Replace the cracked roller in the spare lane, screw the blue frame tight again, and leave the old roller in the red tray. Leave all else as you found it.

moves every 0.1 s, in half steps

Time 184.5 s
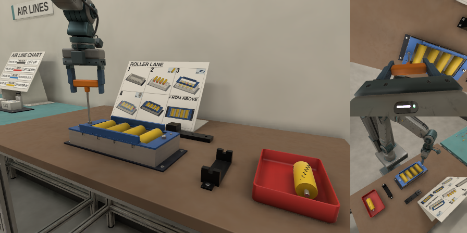C513 R432519409500600504600500491079e430443321

R500500500500494500500
hold
hold
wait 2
R500488500
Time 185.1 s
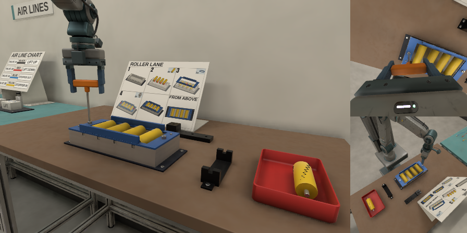C513 R432520409500600504600500496079e430443321

R500478500
R500468500500502500500
R508468499500504500500
R538472497500508500500
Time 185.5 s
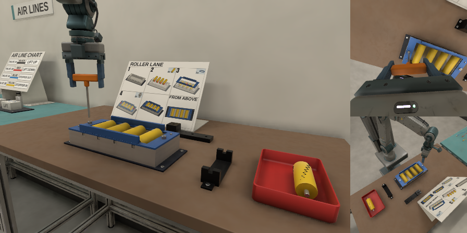C513 R432514409500600504600500495079e430443320

R573478496500512500500
R601486494500516500500
R613494495500518500500
R619498497500518500500
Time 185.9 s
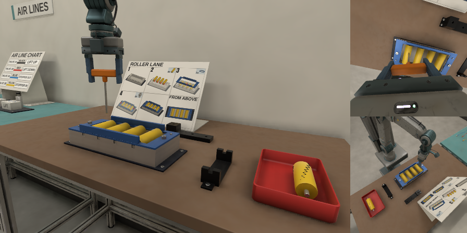C513 R449511408500600504599500485079e433443320

R620498505500518500500
R617500517500518500500
R614502529500518500500
R611502541500518500500
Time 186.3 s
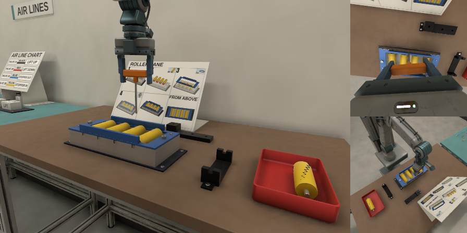C513 R473511411500600504596501473079e440446328

R607502549500518498500
R602504558500518498500
R591506563500518498500
R574506556500514500500
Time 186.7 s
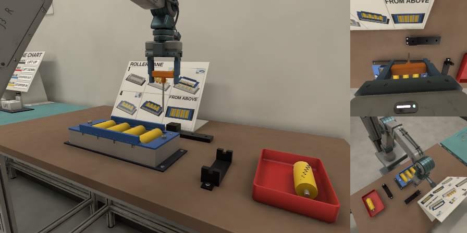C513 R493512422501600503592501461079e450455344

R553504540502510500500
R528500520
hold
hold
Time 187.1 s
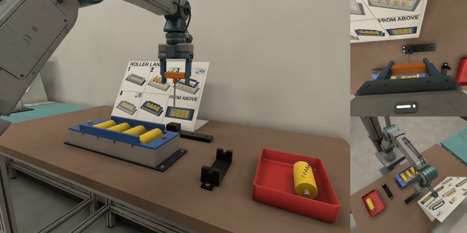C513 R500512428501600504590501457079e456461350

hold
hold
R500520502
R500542502
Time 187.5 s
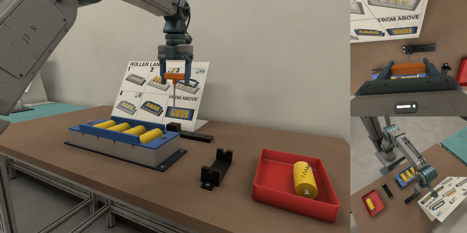C513 R500514428501600504590501457079e455461350

R500550500
R498538500
R498530498
R500528500
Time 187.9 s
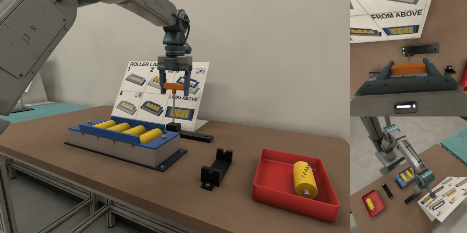C513 R500522428501600504590501457079e455461350

R500532500
R500538500
R500542500
R500540500
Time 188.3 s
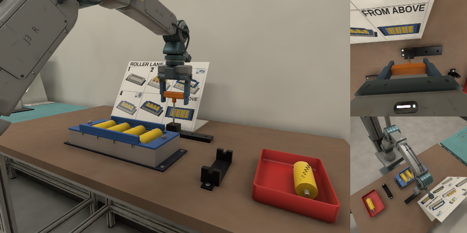C513 R500530428501600504590501457079e455461351

R500524498
R500510498
R500500500
hold
hold
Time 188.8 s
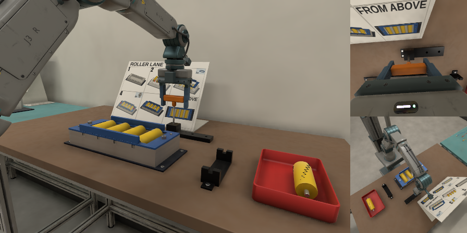C513 R500532428501600504590501457079e456461351

R500500500500500500531
hold
hold
hold
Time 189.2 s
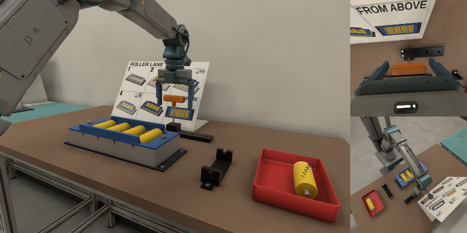C513 R500532428501600504590501457110e456461351

R500488498498500500500
R500466498
R498438498498500500500
R498416498496500502500
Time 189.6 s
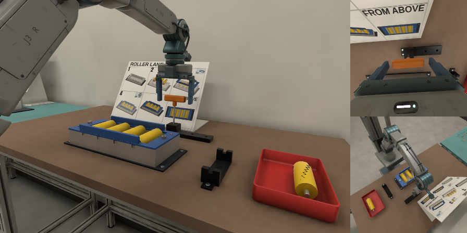C513 R500526428501600503590500457110e455461351

R489414481
R476432452496500502500
R462454423
R455474410498500500500
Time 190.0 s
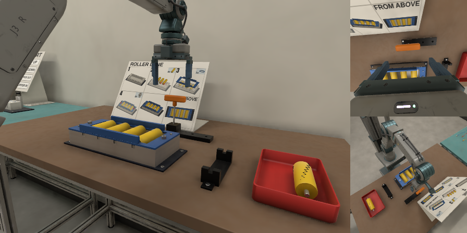C513 R496512419500600501590500457110e451455343

R458490416
R467496433
R479498458
hold
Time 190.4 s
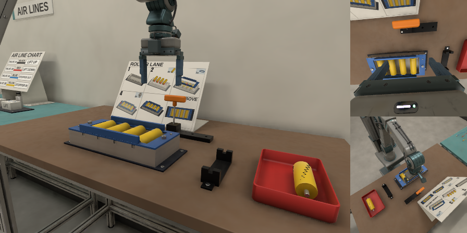C513 R489511406501600501590500457110e444448330

R498500496
hold
hold
hold
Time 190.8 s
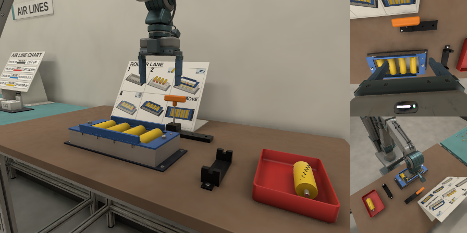C513 R489511405500600500590500457110e444447330

hold
hold
hold
hold
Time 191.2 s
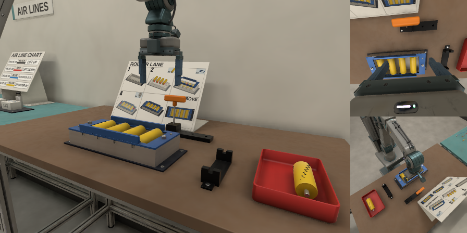C513 R489511405500600500590500457110e444447330

hold
hold
hold
hold
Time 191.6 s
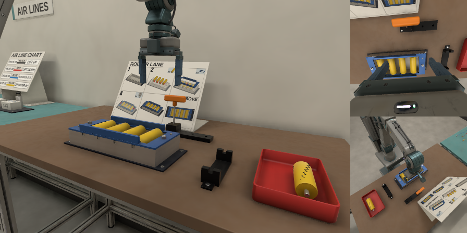C513 R489511405500600500590500457110e444447330

done
